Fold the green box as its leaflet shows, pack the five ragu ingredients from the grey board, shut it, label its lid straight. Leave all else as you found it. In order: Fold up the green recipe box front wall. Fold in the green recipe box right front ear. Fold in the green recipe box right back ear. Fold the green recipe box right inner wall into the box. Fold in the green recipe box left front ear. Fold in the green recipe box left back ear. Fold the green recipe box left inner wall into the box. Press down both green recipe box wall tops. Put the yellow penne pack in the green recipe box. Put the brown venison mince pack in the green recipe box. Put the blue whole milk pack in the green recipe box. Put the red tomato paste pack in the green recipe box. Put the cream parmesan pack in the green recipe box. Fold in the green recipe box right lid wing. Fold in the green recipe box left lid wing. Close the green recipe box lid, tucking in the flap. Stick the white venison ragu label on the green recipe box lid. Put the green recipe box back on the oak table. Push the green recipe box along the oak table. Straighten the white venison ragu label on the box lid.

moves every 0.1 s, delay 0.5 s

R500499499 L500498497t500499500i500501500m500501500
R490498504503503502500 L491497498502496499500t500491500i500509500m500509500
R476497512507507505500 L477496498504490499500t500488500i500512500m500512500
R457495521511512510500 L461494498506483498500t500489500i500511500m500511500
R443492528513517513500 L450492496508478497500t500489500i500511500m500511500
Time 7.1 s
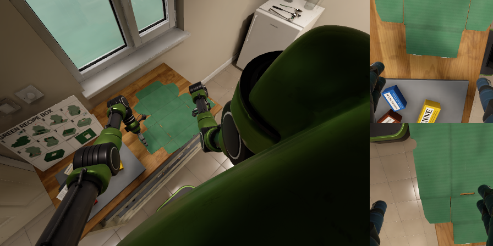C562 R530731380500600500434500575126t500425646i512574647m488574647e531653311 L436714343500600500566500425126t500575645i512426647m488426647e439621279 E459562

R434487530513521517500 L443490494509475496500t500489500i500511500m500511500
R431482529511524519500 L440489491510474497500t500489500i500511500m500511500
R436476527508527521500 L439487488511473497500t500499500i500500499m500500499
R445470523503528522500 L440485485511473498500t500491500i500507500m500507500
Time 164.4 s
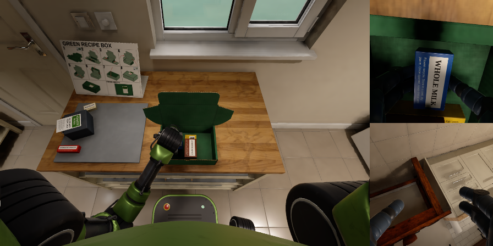C560 R562726194536555424592464517079t500451645i512548646m488547647e561630177 L489692326500600500501500600043t500531645i512471647m488470647e444659239 E500560

Lm500496500
hold
hold
hold
hold
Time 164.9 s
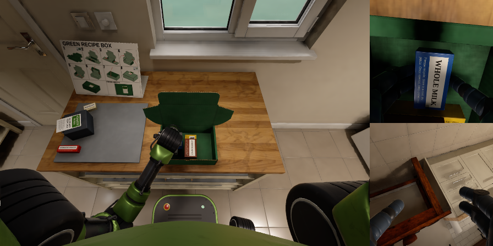C561 R562726194536555424592464517079t500451645i512548646m488547647e561630177 L489692326500600500501500600053t500536645i512465647m488466647e444659239 E500560

L500494500
L500484500
L500469500
L500454500
L500442500
L499434500
L499442500
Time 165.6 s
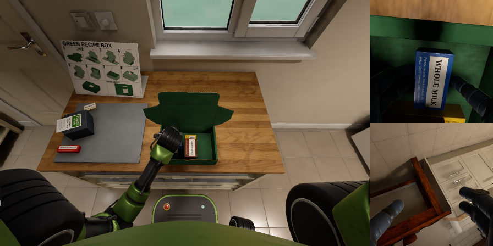C561 R562726194536555424592464517079t500451645i512548646m488547647e561630177 L489691326500600500501500600057t500538645i512464647m488464647e444659239 E500560

L499462500
hold
hold
hold
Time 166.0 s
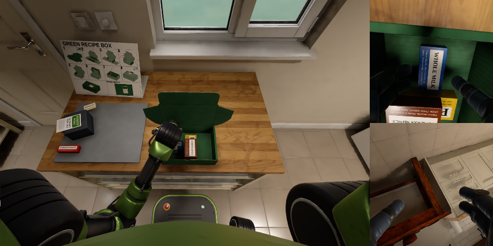C560 R562726194536555424592464517079t500451645i512548646m488547647e561630177 L489677326500600500501500600057t500538645i512464647m488464647e448659245 E500560

hold
L482500497499493502500t500504500i500496500m500496500
L463501495498485503500t500513500i500487500m500487500
L442501494497476505500t500520500i500480500m500479500
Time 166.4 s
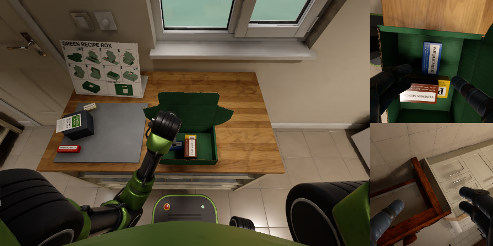C561 R562726194536555424592464517079t500451645i512548646m488547647e561630177 L489664326500600500501500600057t500538645i512464647m488464647e451659250 E500560

L429501495496470505500t500525500i500475500m500474500
L421501498497466504500t500519500i500480499m500480499
L418502501498464503500t500512500i500488499
L417502504499465502500
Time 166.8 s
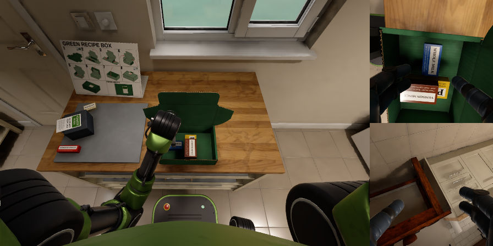C561 R562726194536555424592464517079t500451645i512548646m488547647e561630177 L484664325499600499496501600065t500542645i512460647m488460647e450659249 E500560

L417503506500465502500
L416503507502467502500m500499500
L416504507503468502500
L416504504504469502500
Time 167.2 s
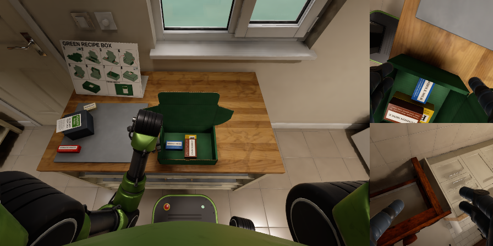C560 R562726194536555424592464517079t500451645i512548646m488547647e561630177 L461665324496600494462504592115t500567645i512435647m488435647e448659246 E500560

L416504501504470501500
L416504498504472501500
L416504495504473502500
L416504492503474502500
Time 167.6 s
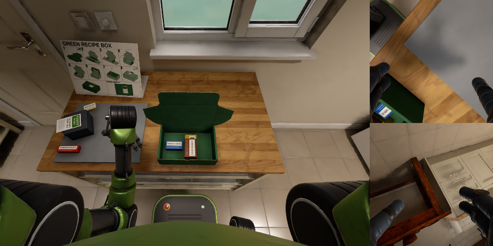C561 R562726194536555424592464517079t500451645i512548646m488547647e561630177 L435666326498600494431503572118t500569646i512433647m488433646e448659247 E500560

L416504490503474502500
L417503490502475501500
L417503491501477501500
L420504492500479500500
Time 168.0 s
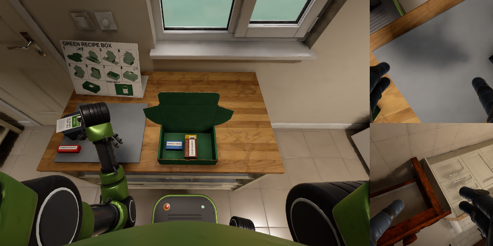C561 R562726194536555424592464517079t500451645i512548646m488547647e561630177 L408667326499600498411501547119t500569646i512433647m488433646e446659251 E500560

L425507492500481500500
L438514493500485500500
L453519493500489501500
L472517495500493501500
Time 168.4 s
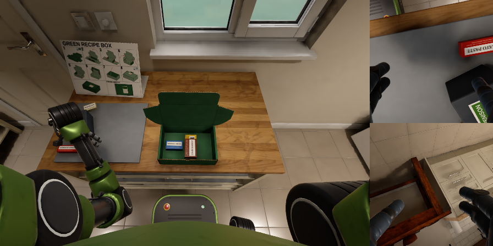C561 R562726194536555424592464517079t500451645i512548646m488547647e561630177 L379669323500600500402500518119t500569646i512433647m488433646e439658258 E500560

hold
hold
hold
hold
